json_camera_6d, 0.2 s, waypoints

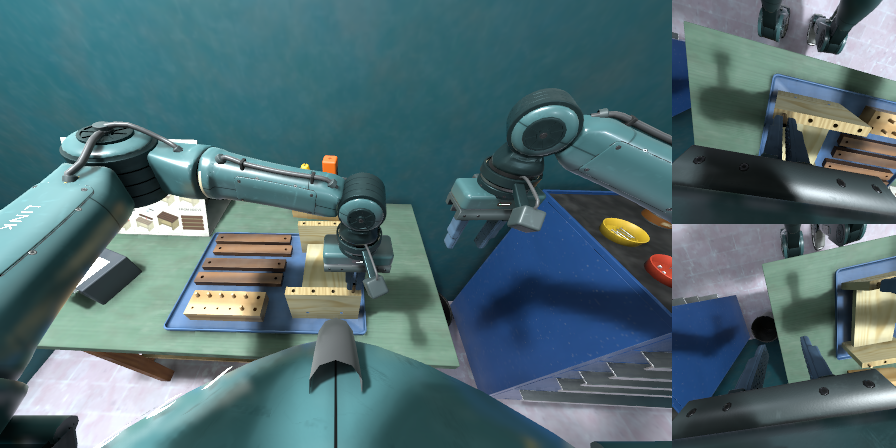R 237 30 408, 0 70 71, -100 0 0, 46. L 36 117 447, 1 70 71, -100 -1 2, 6. Base. Head 0 45. Camera 559, 0 -71 -71
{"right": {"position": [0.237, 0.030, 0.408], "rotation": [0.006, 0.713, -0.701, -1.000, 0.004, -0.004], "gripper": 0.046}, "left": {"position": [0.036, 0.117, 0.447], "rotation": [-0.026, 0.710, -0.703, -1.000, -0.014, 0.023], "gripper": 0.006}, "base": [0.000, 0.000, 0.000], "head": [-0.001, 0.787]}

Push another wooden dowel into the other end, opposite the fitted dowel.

{"right": {"position": [0.237, 0.030, 0.408], "rotation": [0.006, 0.713, -0.702, -1.000, 0.004, -0.004], "gripper": 0.046}, "left": {"position": [0.037, 0.123, 0.453], "rotation": [-0.027, 0.710, -0.703, -1.000, -0.014, 0.024], "gripper": 0.000}, "base": [0.000, 0.000, 0.000], "head": [0.000, 0.787]}
